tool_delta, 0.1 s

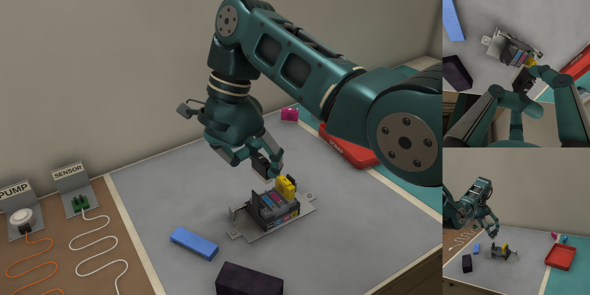R 27 393 479, 28 95 15, 83 -31 46, 47, tips 0 30 106, 28 16 157, -28 16 156. Base. Camera 541, -4 59 81, 100 7 0

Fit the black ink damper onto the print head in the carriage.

R501499501500500500485t500500500i479488493m521488492 B500500500
